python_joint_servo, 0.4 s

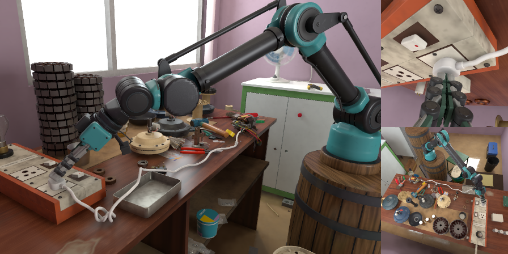R joints -10 53 116 -13 47 -162, 1184 90 852, 70 -4 -71, 5 100 0, 0. Camera 1030 716 1152, -24 -92 -30, -97 24 4
arm.servo_j([-0.174, 0.919, 2.032, -0.220, 0.819, -2.828])
arm.gripper.move(0.000)

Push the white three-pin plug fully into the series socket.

arm.servo_j([-0.173, 0.896, 2.015, -0.237, 0.828, -2.807])
